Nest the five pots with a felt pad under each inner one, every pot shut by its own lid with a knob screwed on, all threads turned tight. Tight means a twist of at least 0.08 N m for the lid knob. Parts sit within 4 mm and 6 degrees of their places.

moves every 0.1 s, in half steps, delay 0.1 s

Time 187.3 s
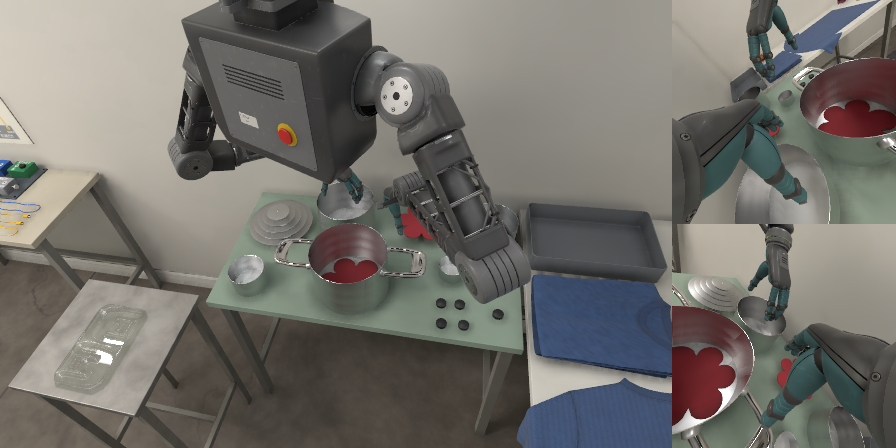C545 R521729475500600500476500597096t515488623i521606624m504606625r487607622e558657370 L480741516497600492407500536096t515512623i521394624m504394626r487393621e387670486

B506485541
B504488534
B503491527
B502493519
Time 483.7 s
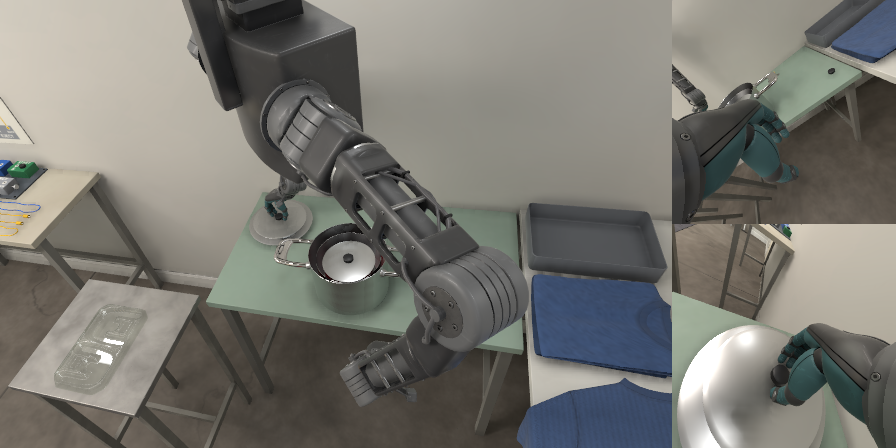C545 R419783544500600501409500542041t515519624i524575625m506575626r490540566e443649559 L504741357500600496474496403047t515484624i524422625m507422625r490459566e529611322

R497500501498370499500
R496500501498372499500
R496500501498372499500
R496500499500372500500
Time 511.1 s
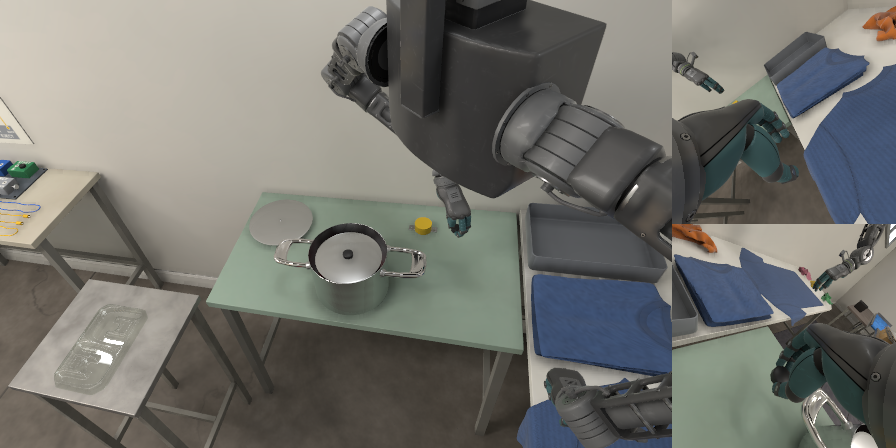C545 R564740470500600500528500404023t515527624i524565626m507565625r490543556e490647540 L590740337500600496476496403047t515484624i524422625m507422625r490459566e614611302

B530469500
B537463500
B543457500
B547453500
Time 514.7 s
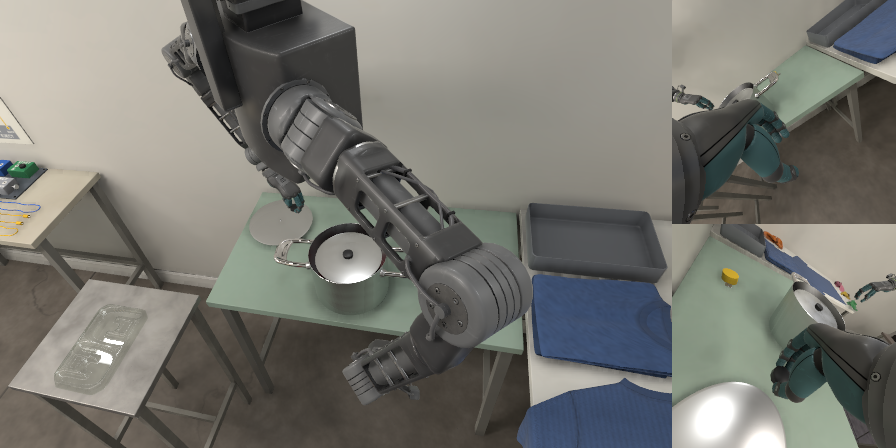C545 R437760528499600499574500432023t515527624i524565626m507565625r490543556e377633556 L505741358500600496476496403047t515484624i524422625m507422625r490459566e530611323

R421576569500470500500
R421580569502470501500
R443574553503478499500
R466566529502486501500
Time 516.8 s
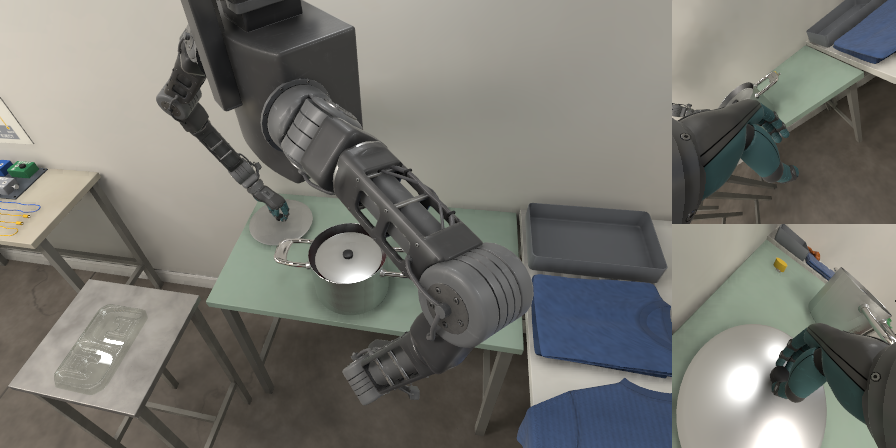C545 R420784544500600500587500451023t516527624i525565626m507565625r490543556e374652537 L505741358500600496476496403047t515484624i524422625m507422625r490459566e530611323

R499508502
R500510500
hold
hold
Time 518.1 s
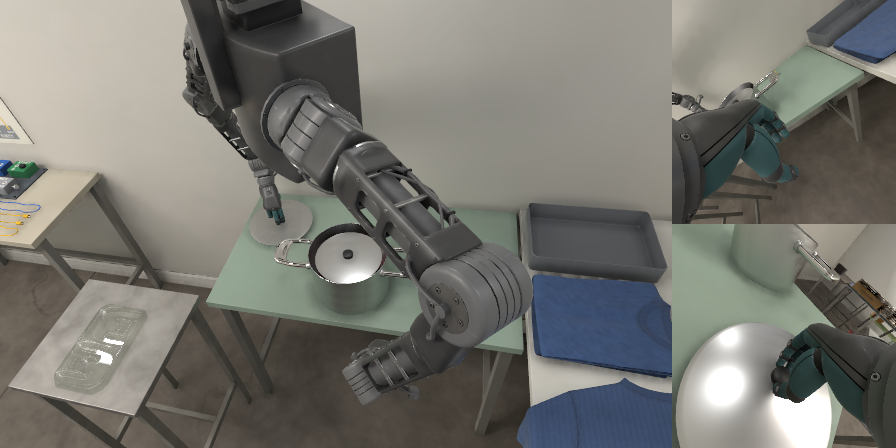C545 R420786544501600500497500400023t514526624i524564625m506564625r490543556e394656549 L505741358500600496476496403047t515484624i524422625m507422625r490459566e530611323

R499502504501632503500
R501504504501630503500
R501502504501630503500
R501502504500632500500
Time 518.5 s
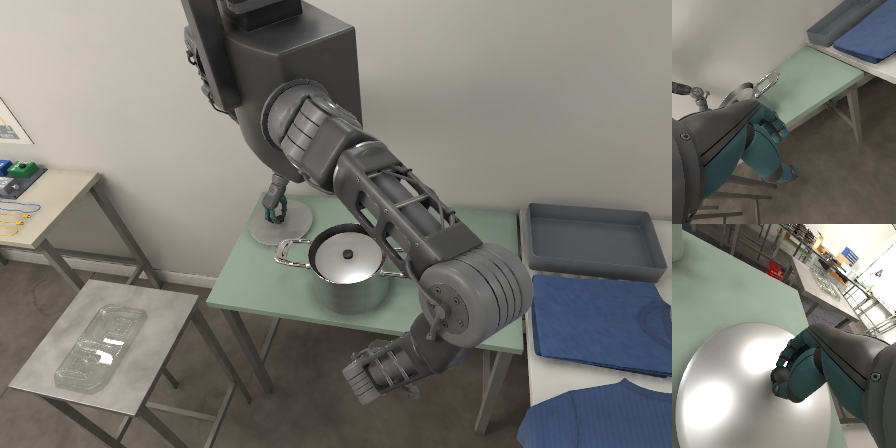C545 R419786544501600500420500439023t515526624i524564625m506564625r490543556e406656553 L505741358500600496476496403047t515484624i524422625m507422625r490459566e530611323

R503504505500632500500
R503502503502624501500e544502508
R504502501502614501500e553498511
R504504501500616500500e561496511
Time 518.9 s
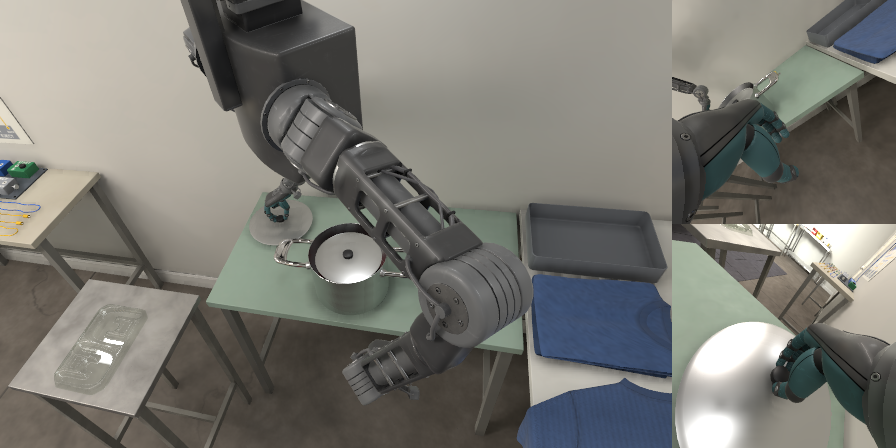C545 R419786544500600500402500522023t515526624i524564625m506564625r490543556e414656555 L505741358500600496476496403047t515484624i524422625m507422625r490459566e530611323

R504504501500622500500e566498504
R504502501501628498500e566502498
R504502499501630498500e564506489
R504502499500632500500e565512481
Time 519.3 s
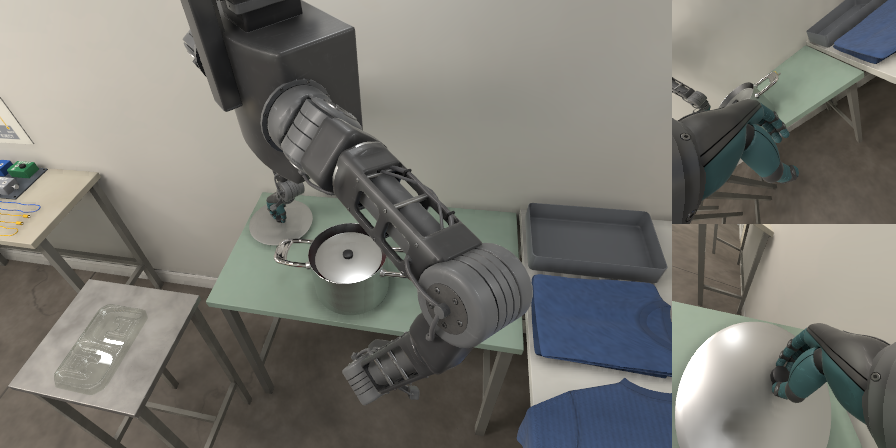C545 R420786545500600500451500587023t515526624i524564625m506564625r490543556e427656555 L505741358500600496476496403047t515484624i524422625m507422625r490459566e530611323

R504504499500632500500e564518472
R503504497500632500500t504528491e564522464
R503502497500632500500e562528451
R501502496500632500500e561534435
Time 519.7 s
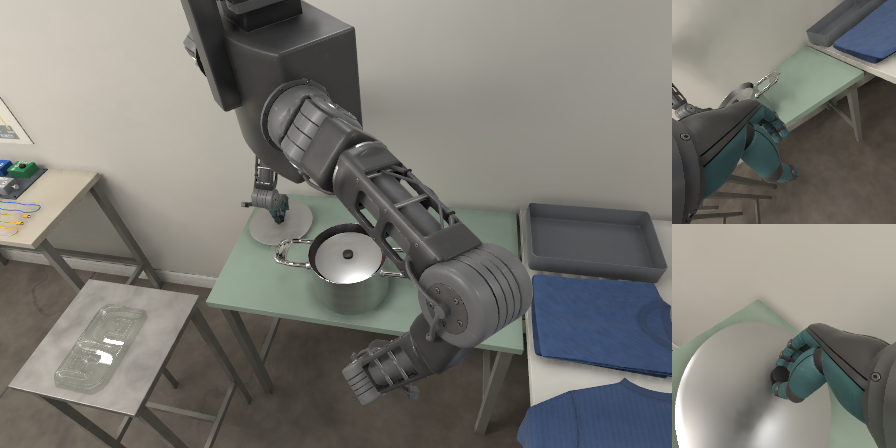C545 R420786544500600500538500593023t515526624i524564625m506564625r490543556e439660549 L505741358500600496476496403047t515484624i524422625m507422625r490459566e530611323

R501504498500630500500e555540421
R501504498498600499500e537536430
R501502496498552499500
hold
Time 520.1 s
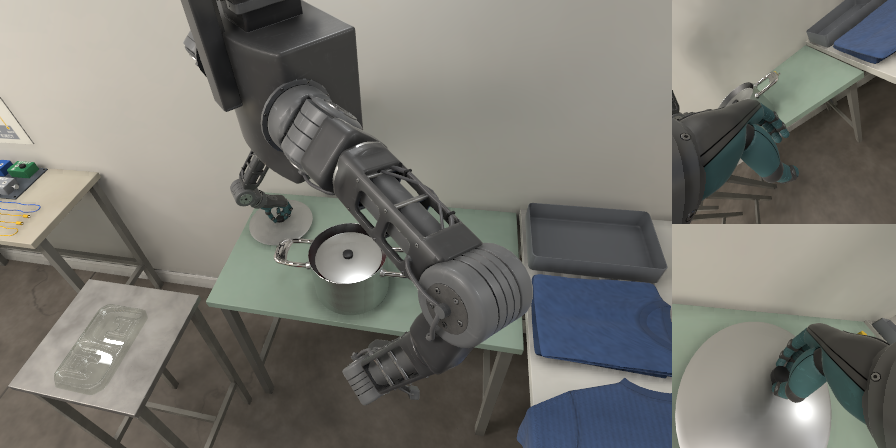C545 R420786544500600500591500541023t515526624i524564625m506564625r490543556e447666537 L505741358500600496476496403047t515484624i524422625m507422625r490459566e530611323

R501504498
hold
hold
R501500498t503520494i498489496m500492497
R501498498t501506499i499497499m500498499e508504488
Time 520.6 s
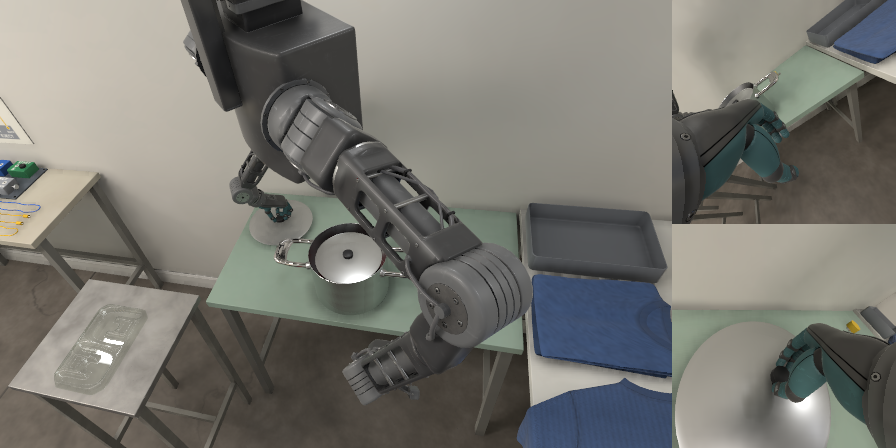C545 R420786544500600500592500539023t515526624i524564625m506564625r490543556e447666537 L505741358500600496476496403047t515484624i524422625m507422625r490459566e530611323

Rt500499500i500501500m500501500e512506483
R501498498500492500500t500497500i500503500m500503500
R500498500500450500500t500495500i500506500m500505500
R502498501500404500500t499489500i500513500m500513500r500498505e524482510
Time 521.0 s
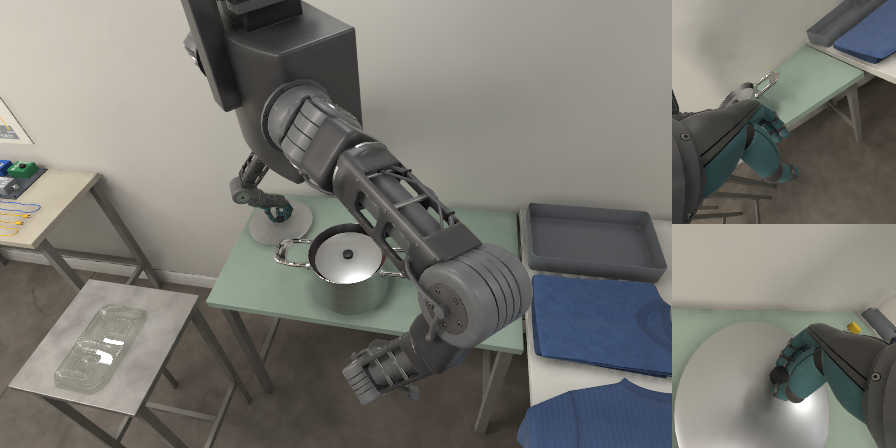C545 R420786544500600500587500549030t516523624i524568625m506568625r490543556e449666536 L505741358500600496476496403047t515484624i524422625m507422625r490459566e530611323

R502500501500376500500t500491500i500511500m500511500r500497506e538478506
R502500501500372500500t500495500i500506500m500507500r500498508
R499500502499370502500r500499506
R499498504499370502500t500501500
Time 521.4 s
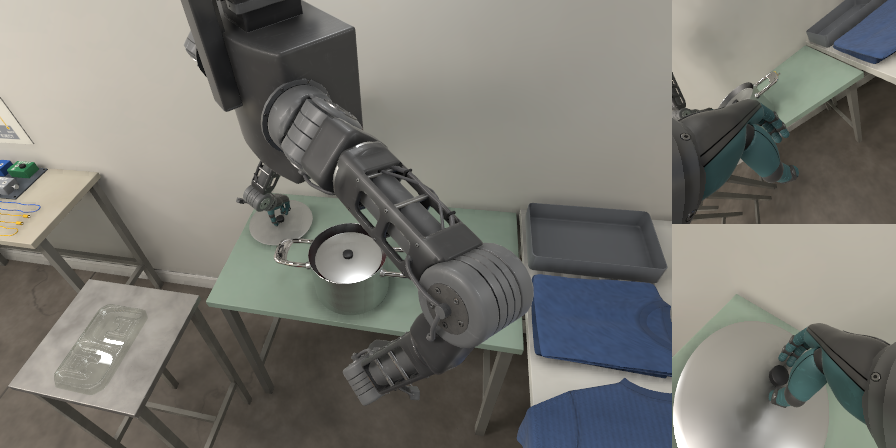C545 R420786545501600500518500598048t515515624i524578625m506578625r490540564e455660541 L505741358500600496476496403047t515484624i524422625m507422625r490459566e530611323

R500500500499370502500r500500502
R500500500499372502500r500500501e473466557
R499500502499372502500
R499500504500370500500
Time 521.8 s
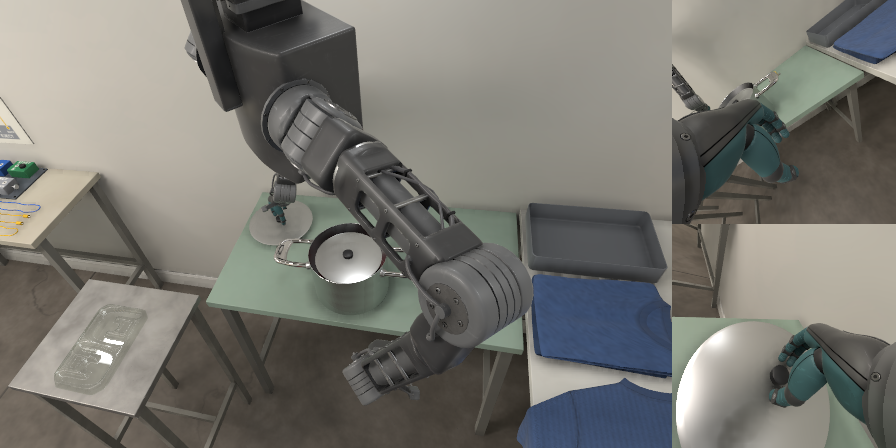C545 R420786545500600500435500576047t515516624i524578625m506578625r490540566e450653552 L505741358500600496476496403047t515484624i524422625m507422625r490459566e530611323

R498500499500370500500e437480547
R497500501500370500500t500503500i500497500m500497500
R495500503498372499500t500507500i499496500
R497500503498372499500t500503500i500497500
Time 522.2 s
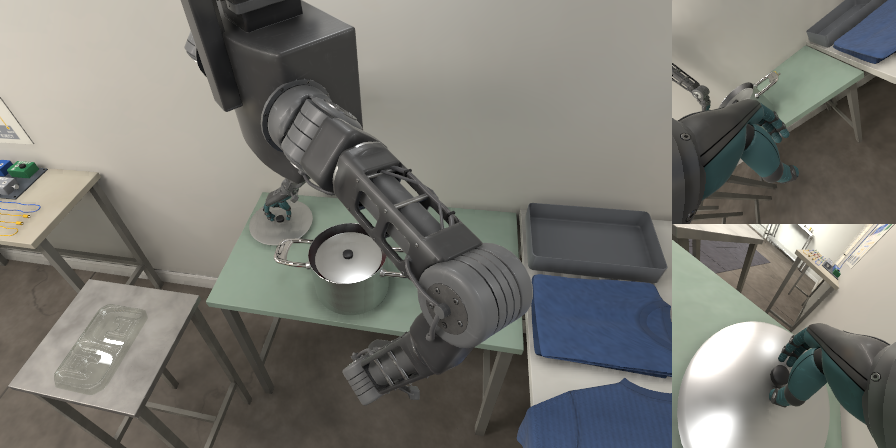C545 R420786544500600501400501496042t515518625i524575625m506576625r490540566e437650559 L505741358500600496476496403047t515484624i524422625m507422625r490459566e530611323

R493500502498372499500t500509498i499495499m500496499r500500499
R493500502498372499500t500499500i500501500m500499500r500500501
R494500500498370499500i500501500
R494500500498370499500r500500501
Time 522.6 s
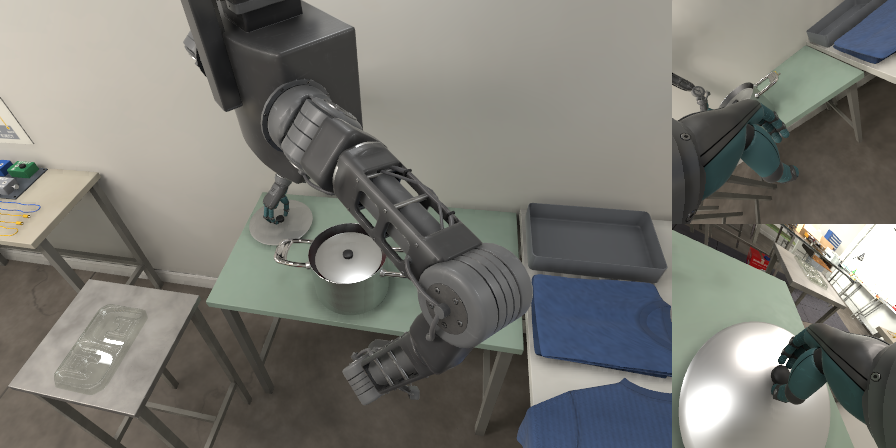C545 R420786544500600500441500419037t515521624i523574625m506574625r490540566e418650561 L505741358500600496476496403047t515484624i524422625m507422625r490459566e530611323

R494500500500370500500
R492500499500376500500
R494500500500394500500
R494500498498412499500
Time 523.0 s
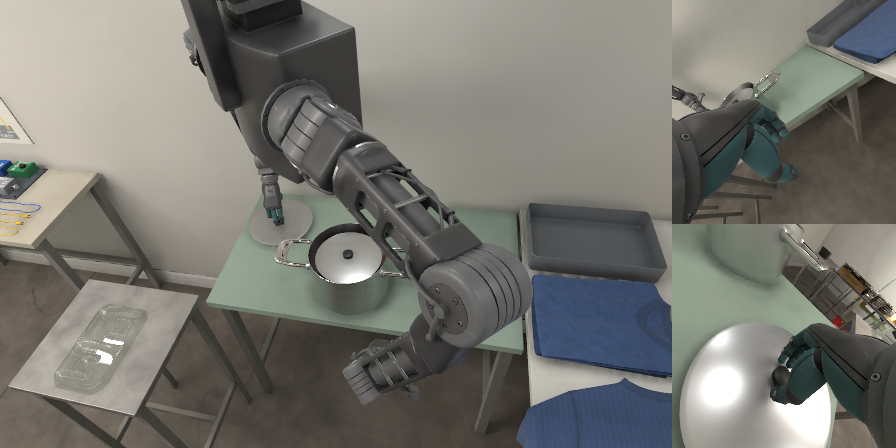C545 R420786544500600500521500402039t515519624i524574625m506574625r490540566e401650558 L505741358500600496476496403047t515484624i524422625m507422625r490459566e530611323

R497500497499424497500
R497502495501426498500
R495502496500428500500
R497500497500426500500
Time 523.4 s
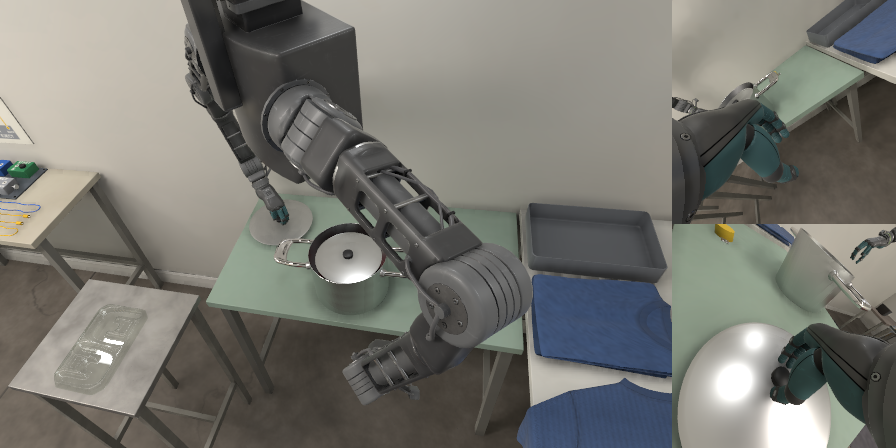C545 R420786544500600500567500426040t515519624i524574625m506574625r490540566e387651550 L505741358500600496476496403047t515484624i524422625m507422625r490459566e530611323

R499500497501432498500
R498500499501454498500
hold
hold
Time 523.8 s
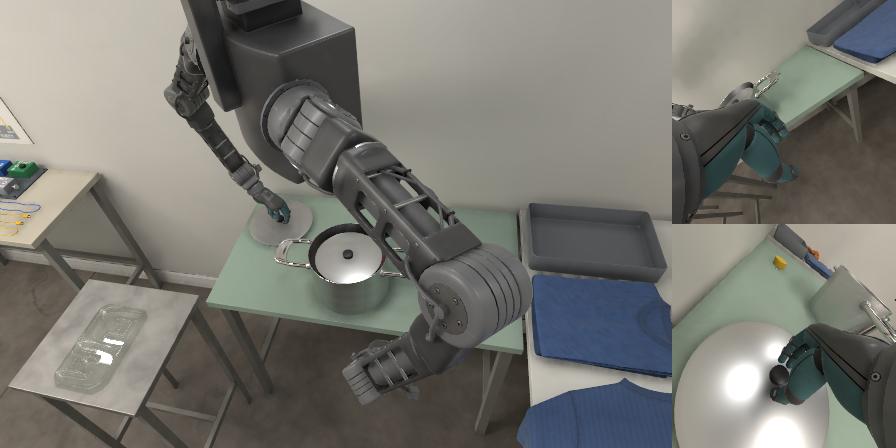C545 R419786544500600500588499452040t515519624i524574625m506574625r490540566e378652541 L505741358500600496476496403047t515484624i524422625m507422625r490459566e530611323

R501500498
hold
hold
hold
R499500497
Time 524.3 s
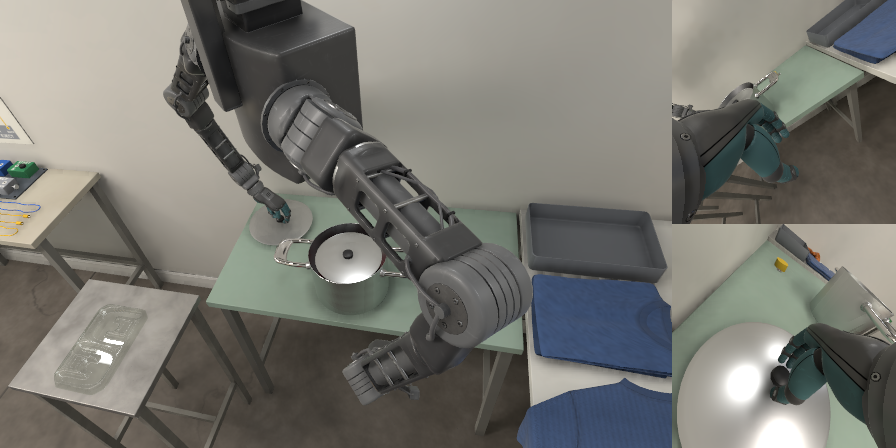C545 R420786544501600500588499452040t515519624i524574625m506574625r490540566e378652541 L505741358500600496476496403047t515484624i524422625m507422625r490459566e530611323

R499500496t500507500i500494500m500495500e494500492
Rt500513500i500488500m500489500e492500491
R501498498i500488500m500489500
Rt500501499i500495500m500495500
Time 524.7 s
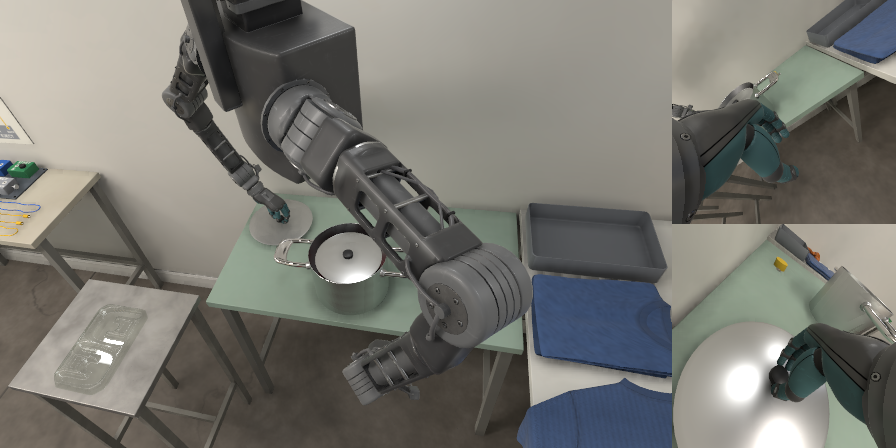C545 R419786543501600500588499452026t515525625i524567626m506566625r490540566e377652540 L505741358500600496476496403047t515484624i524422625m507422625r490459566e530611323

Rt501510496i499497498m500500498r500500498
Rt502522493i498493497m500495497r500500497
Rt503530490i498489496m499492496
Rt502526491i498487496r500500497e496500494
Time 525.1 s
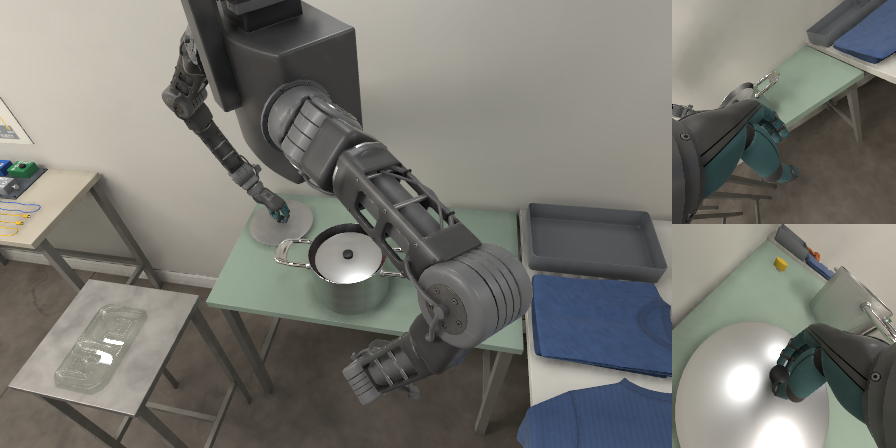C545 R419786543501600500588499452024t515528624i524568625m506566624r490540564e377652540 L505741358500600496476496403047t515484624i524422625m507422625r490459566e530611323

R500500500t503526491i498484496m500488496r500500497
Ri498484495
R498502499500508500500r500500497e501500496
R500504500502550501500
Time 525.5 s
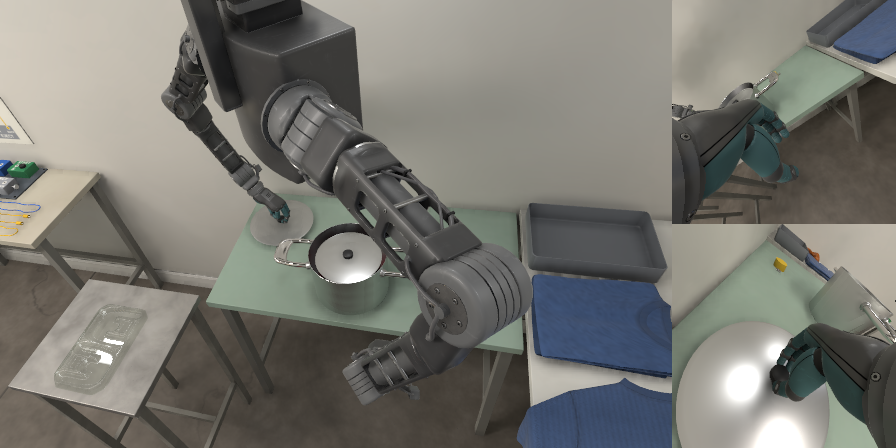C545 R420786543501600500587499450023t515529624i524568625m507566625r490540561e376652539 L505741358500600496476496403047t515484624i524422625m507422625r490459566e530611323

R499504502502596501500
R499504502499624502500r500501497
R497502501499630502500
R497502501499632502500
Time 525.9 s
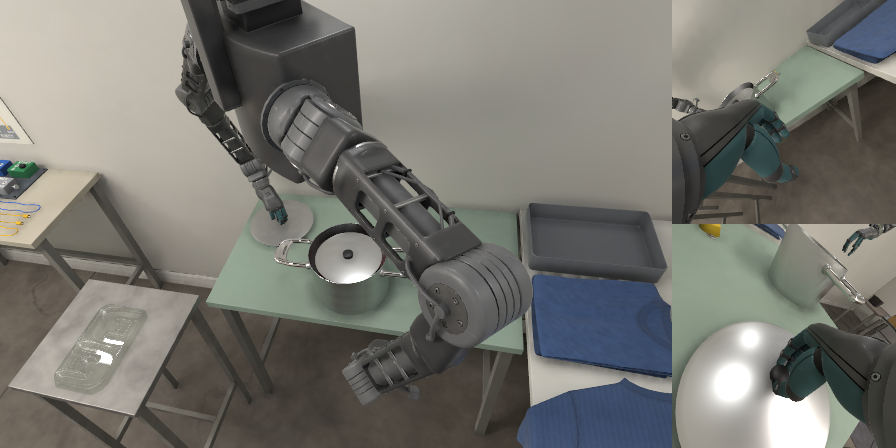C545 R420786543501600500530500405023t515528624i524567625m507566624r490541557e389654548 L505741358500600496476496403047t515484624i524422625m507422625r490459566e530611323

R497502501499632502500r500501499
R497502501499630502500
R496502501499630502500
R496502501502632501500r500501499
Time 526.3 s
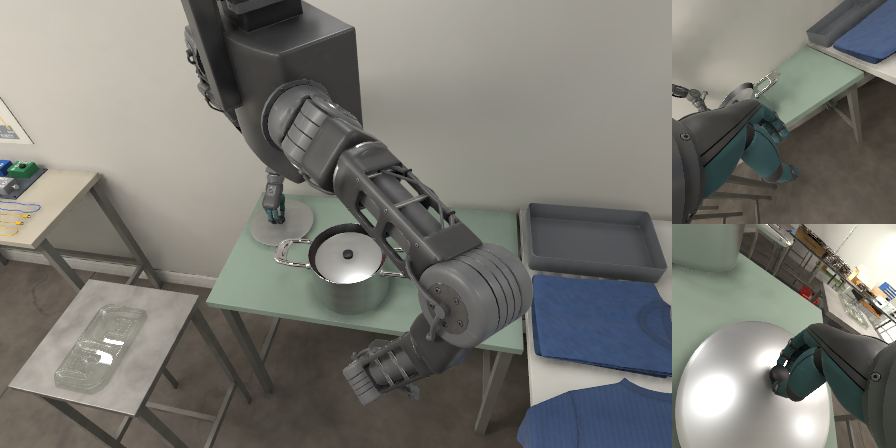C545 R420786544501600499445500417023t516528624i524567625m507565624r490542556e402655553 L505741358500600496476496403047t515484624i524422625m507422625r490459566e530611323

R496502501502632501500
R498502499501632503500
R498502499501630503500
R498502499499632502500
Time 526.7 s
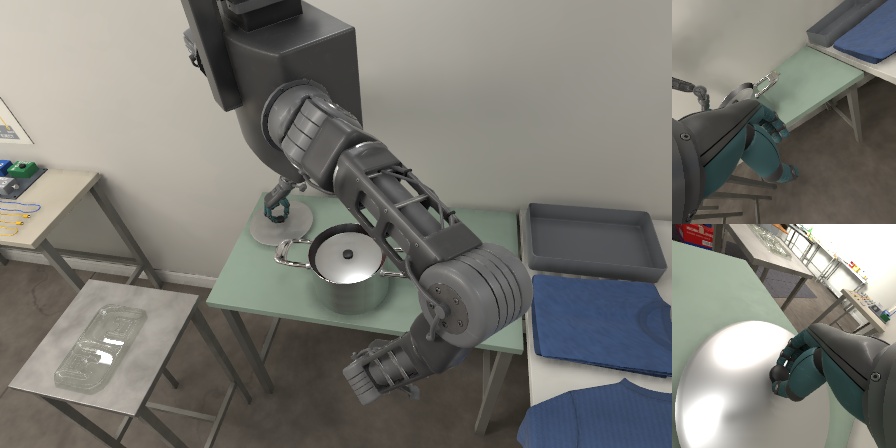C545 R420786544501600500400501491023t516528624i524567625m507565624r490543556e412656555 L505741358500600496476496403047t515484624i524422625m507422625r490459566e530611323

R498502499500632500500
R498502499500632500500e552502502
R498502499502630501500e566500502
R500502500502630501500e571504495
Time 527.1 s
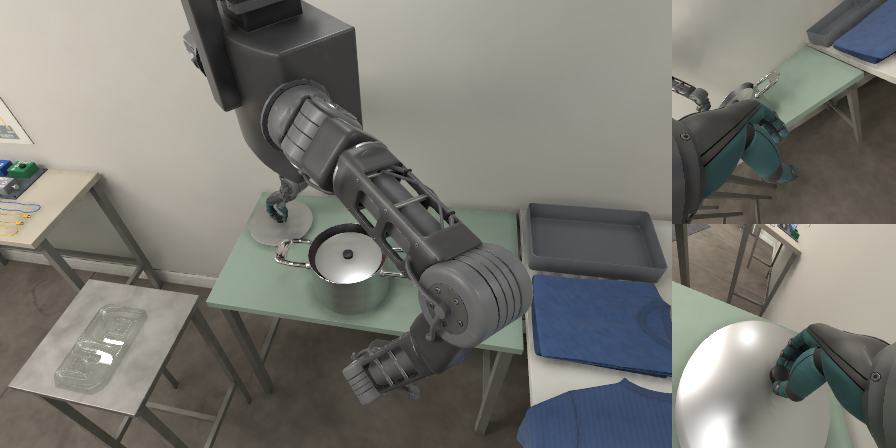C545 R420786544501600500431501573023t515528624i524567625m507565624r490543556e422656556 L505741358500600496476496403047t515484624i524422625m507422625r490459566e530611323

R497502501500630500500e565508487
R497502501500632500500e564512478
R497502501500632500500e564518470
R498502499502630501500e563524459
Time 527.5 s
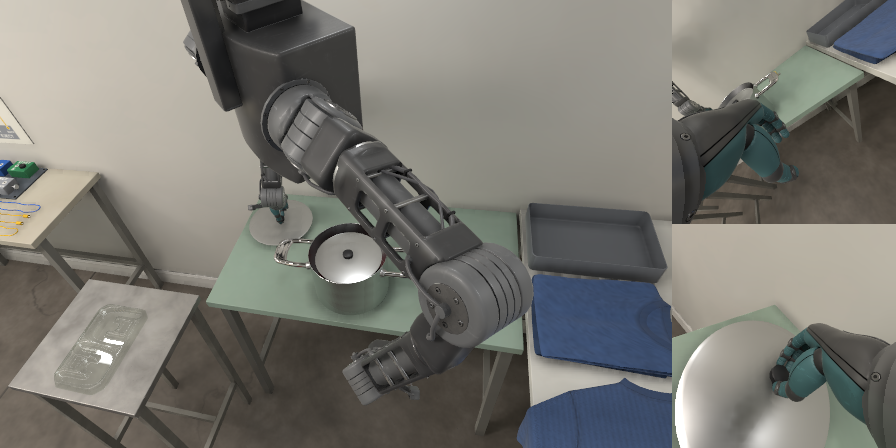C545 R420786544501600500514500599023t515528624i524567625m507565624r490543556e434658553 L505741358500600496476496403047t515484624i524422625m507422625r490459566e530611323

R497502501502630501500e561530446
R497502501500630500500t505527490e558536430
R499502502500624500500t503521493i498489497m499492497e551538420
R501502503500582500500t501507498i499496499m500497499e533530435
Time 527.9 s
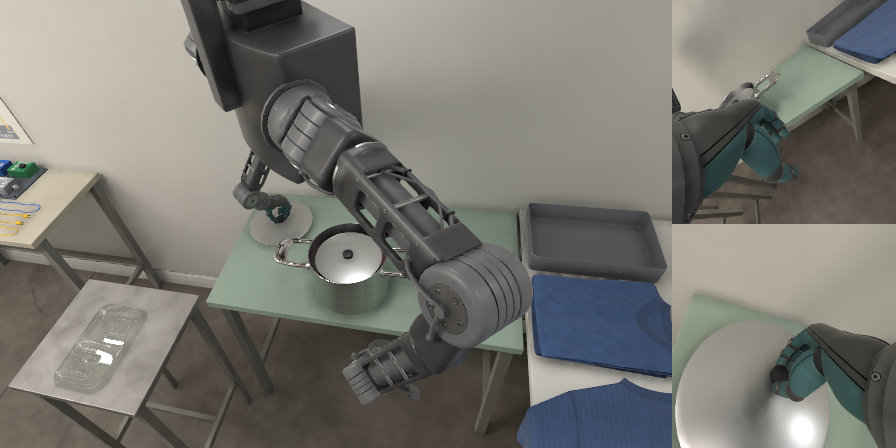C545 R420786544501600499585500552023t515528624i524567625m506565624r490543556e446664540 L505741358500600496476496403047t515484624i524422625m507422625r490459566e530611323

R501500503t500499500i500501500m500501500
R501500503502506501500t500497500i500503500m501503500
Rt500496500i500506500m500505500
Rt501492500i500509500m500509500r500498504
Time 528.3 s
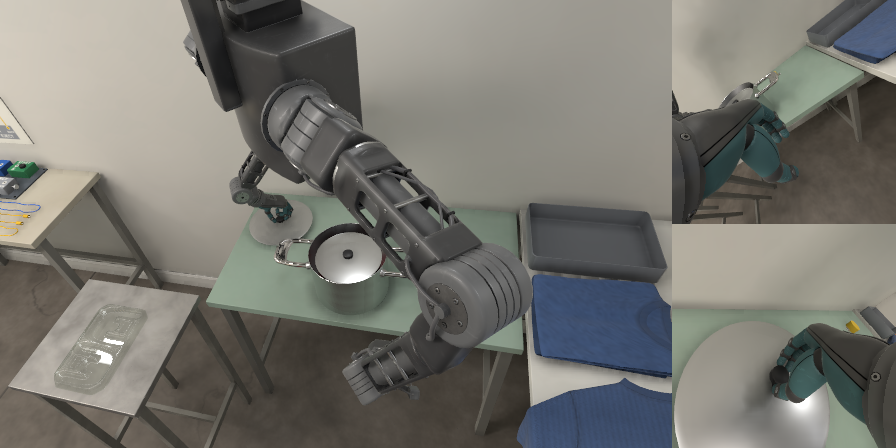C545 R420786544501600500592500539030t514524624i524570625m507568624r490543556e448666536 L505741358500600496476496403047t515484624i524422625m507422625r490459566e530611323

Ri500505501m500507501r500497506
Rt501496500i500502500r500498508
Rt501500500
Rt500501500r500500504e507502490
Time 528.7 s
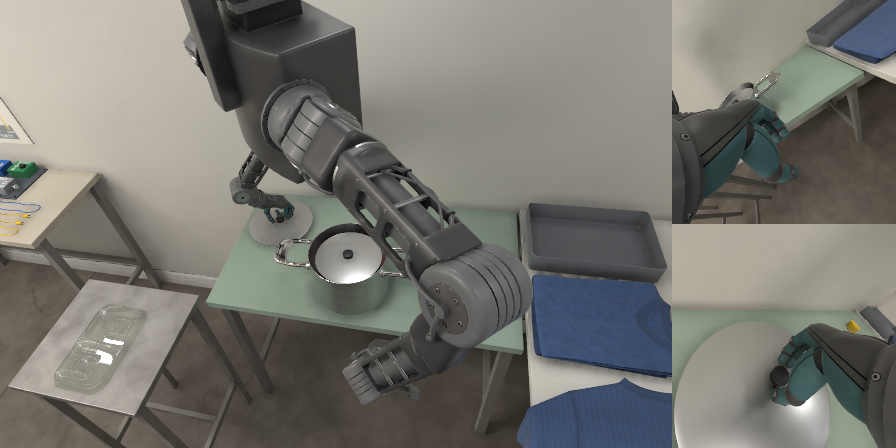C545 R420786544501600500592500539042t515518624i524575625m507575625r490540563e448666536 L505741358500600496476496403047t515484624i524422625m507422625r490459566e530611323

R500498500500492500500
R501498498500450500500r500500502e516492503
R501498503500404500500e526482510
R502500501500376500500e537476508
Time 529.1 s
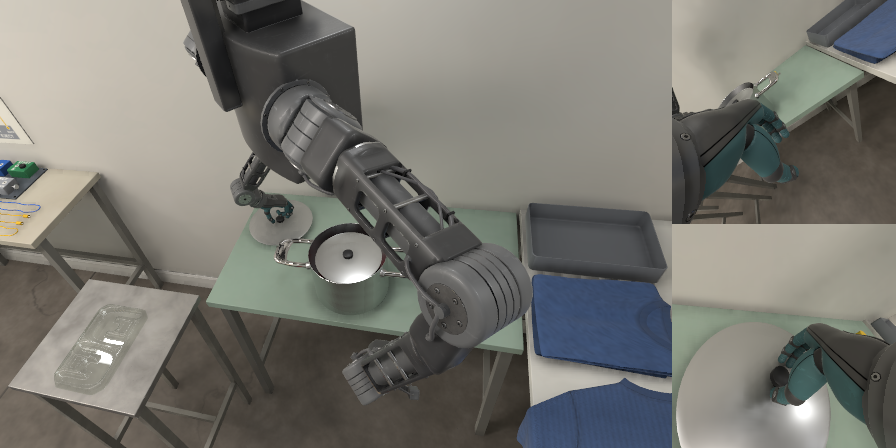C545 R420786544500600500575500566041t515519624i524575625m507575625r490540566e451665537 L505741358500600496476496403047t515484624i524422625m507422625r490459566e530611323

R502500501500372500500
R501500498500370500500
R499500502499370502500
R500500500499370502500
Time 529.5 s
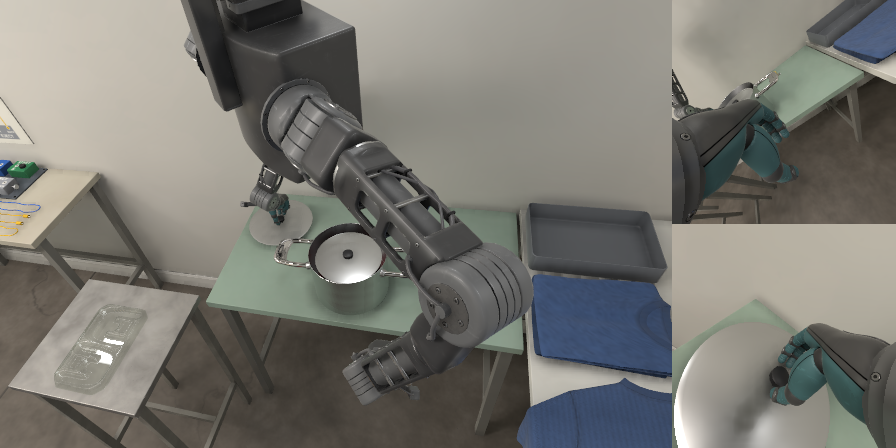C545 R420786544501600500496500600041t515519624i524575625m507575625r490540566e454658543 L505741358500600496476496403047t515484624i524422625m507422625r490459566e530611323

R500500500500370500500e475464557
R498500499500370500500
R499500502498372499500e444474556
R499500502498376499500e430480549
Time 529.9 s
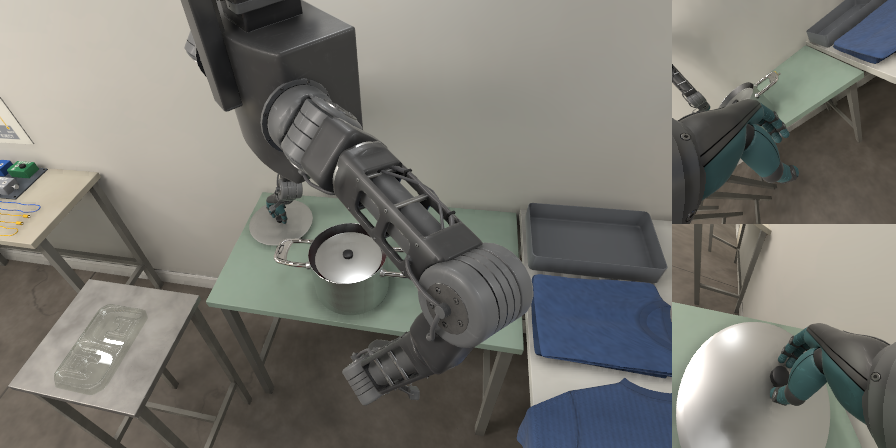C545 R420786544501600501419500559041t515519624i524575625m507575625r490540566e448652554 L505741358500600496476496403047t515484624i524422625m507422625r490459566e530611323

R497500503497380501500
R495500503497380501500
R497500501500376500500
R496500501500372500500
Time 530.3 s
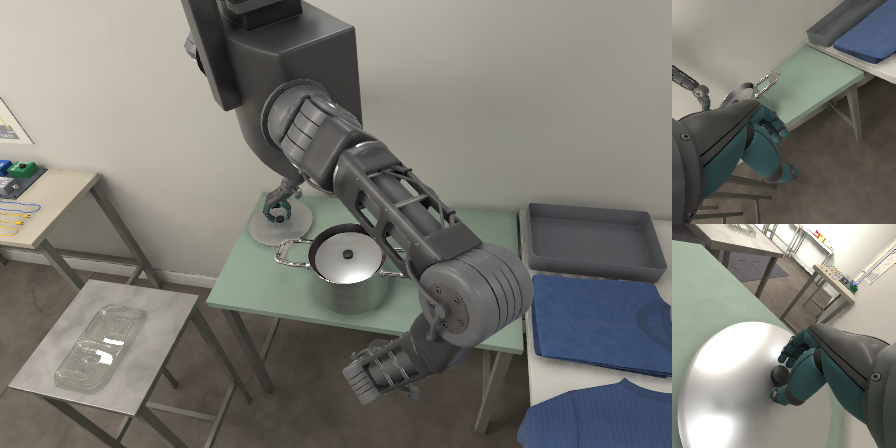C545 R420786544500600500402500478041t515519624i524575625m507575625r490540566e433650560 L505741358500600496476496403047t515484624i524422625m507422625r490459566e530611323

R494500500498370499500
R496500501498370499500
R494500498498372499500
R494500498500372500500
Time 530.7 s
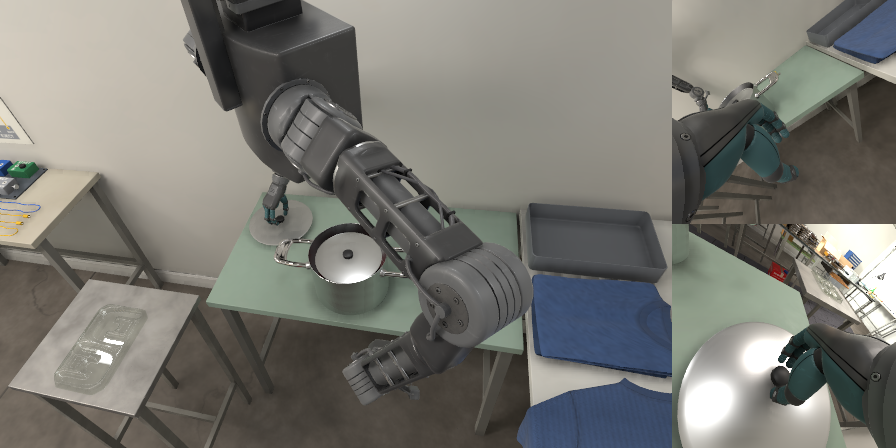C545 R420786544500600500456500410041t515519624i524575625m507575625r490540566e414651560 L505741358500600496476496403047t515484624i524422625m507422625r490459566e530611323

R494500498500372500500
R496500501500388500500
R495500496499408497500
R498502493499422497500
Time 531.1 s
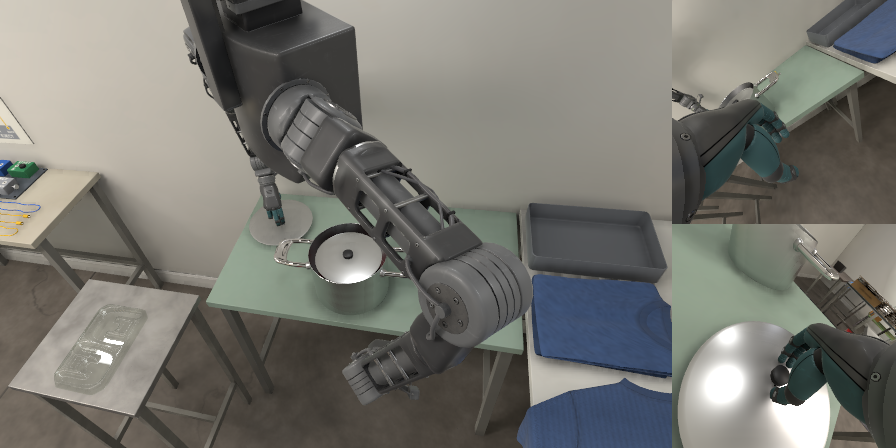C545 R420786544500600500532500405041t515519624i524575625m507575625r490540566e399650556 L505741358500600496476496403047t515484624i524422625m507422625r490459566e530611323

R498502493500426500500
R498502493500428500500
R499500497500428500500
R499500497501428498500
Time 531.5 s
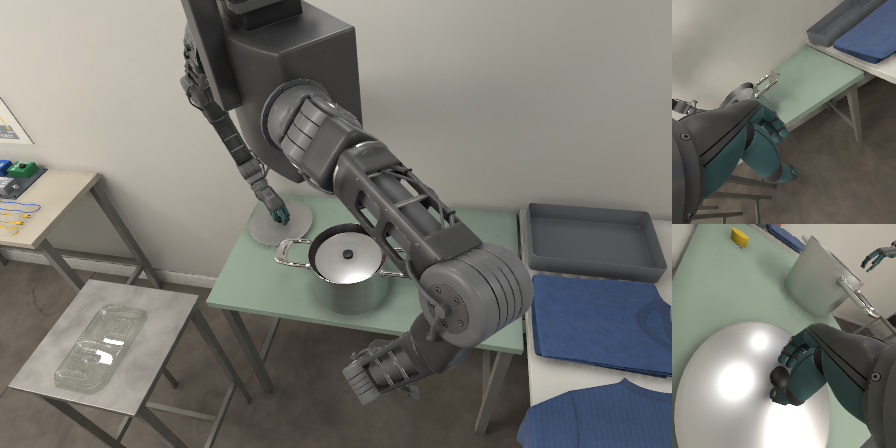C545 R420786543500600500574500433041t515519624i524575625m507575625r490540566e385651548 L505741358500600496476496403047t515484624i524422625m507422625r490459566e530611323

R500500500501448498500
hold
hold
R503500499
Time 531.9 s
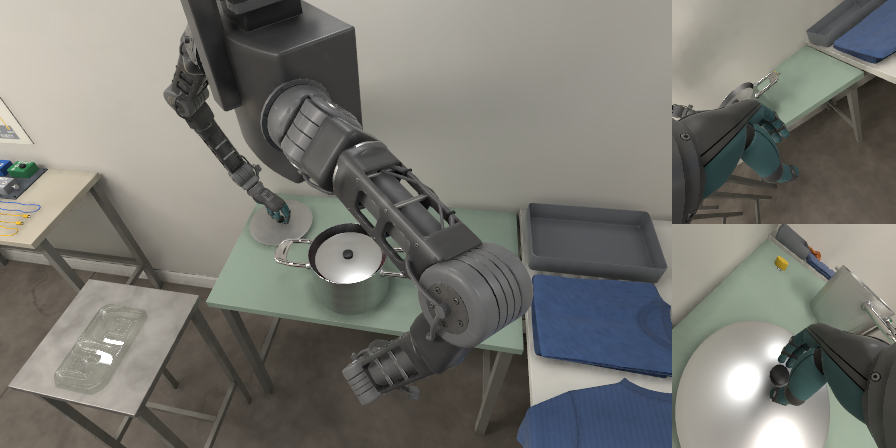C545 R420786544500600500588500452041t515519624i524575625m507575625r490540566e378652541 L505741358500600496476496403047t515484624i524422625m507422625r490459566e530611323

hold
hold
hold
hold
hold
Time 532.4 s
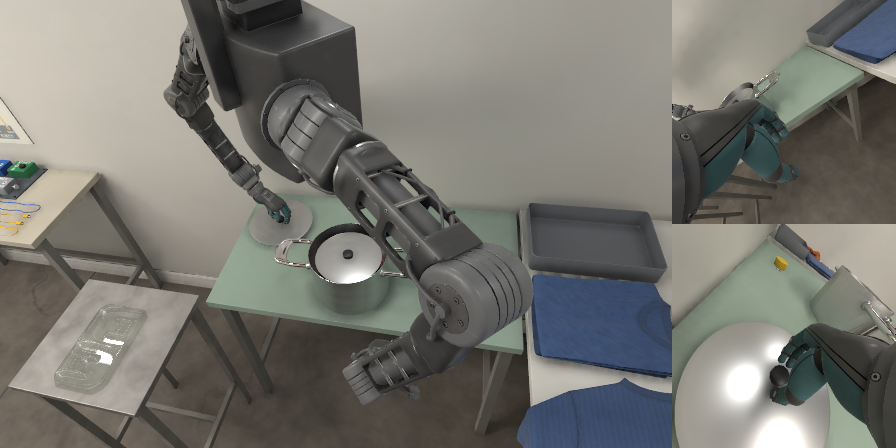C545 R419786543500600500587500451041t515519624i524575625m507575625r490540566e378652541 L505741358500600496476496403047t515484624i524422625m507422625r490459566e530611323

R502500501
R501498503t500506500i500495500m500494500e494502494
Rt500512500i500489500m500488500
Rt500512500i500489500m500487500
Rt500508500i500489500m500494499
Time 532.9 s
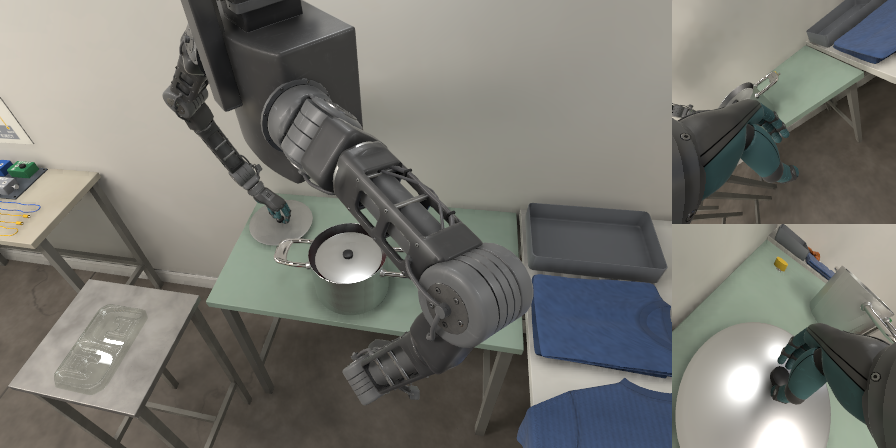C545 R420786543500600500587500451027t515525625i524568625m507567626r490540566e377652540 L505741358500600496476496403047t515484624i524422625m507422625r490459566e530611323

Rt500505498i499499499
Rt501516495i498495498m499493496r500500498
Rt503527491i498491496m499488495r500500497
Rt503528490i498487496m499486494
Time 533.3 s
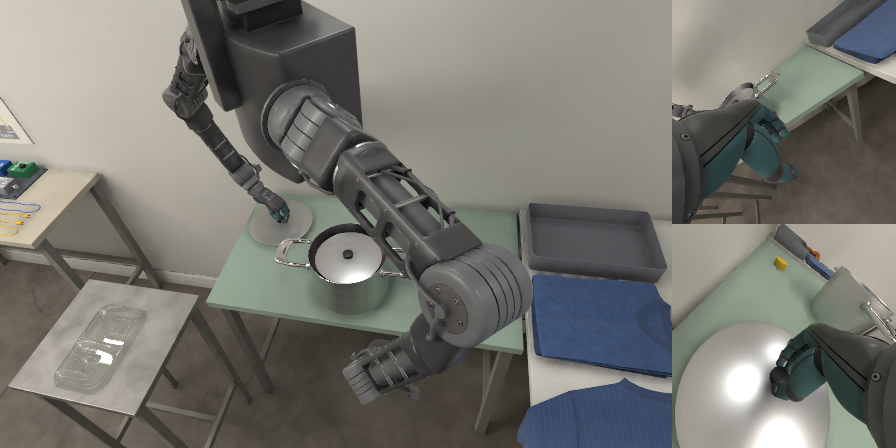C545 R420786544500600500587500451025t515526624i524566625m506566625r490540565e377652540 L505741358500600496476496403047t515484624i524422625m507422625r490459566e530611323

Rt503528490i498486496m499485494r500500497
Rr500500497
Re494502492
R503500499r500500497
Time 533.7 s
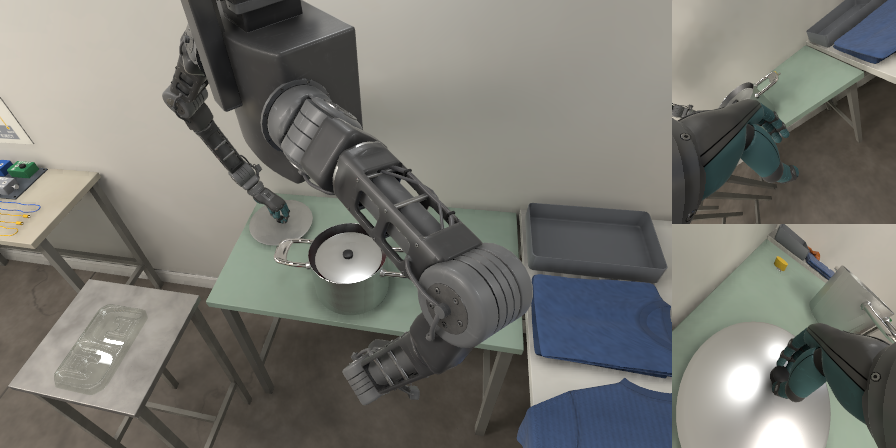C545 R420786544500600500587500451023t515527624i523566625m505565625r490540561e377652539 L505741358500600496476496403047t515484624i524422625m507422625r490459566e530611323

R503502499500508500500
R503504499500550500500
R501504498500596500500r500501498
R500504500500624500500
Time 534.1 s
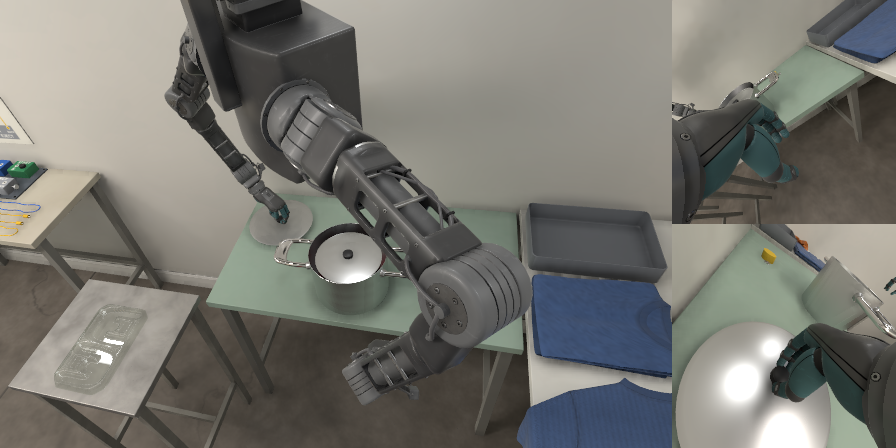C545 R420786544501600500568500427023t515527624i523565625m505565625r490541559e382653544 L505741358500600496476496403047t515484624i524422625m507422625r490459566e530611323

R500504500500630500500
R499502502499630502500t503528490m501487495r500501498
R499502502499632502500
R499502502501632503500
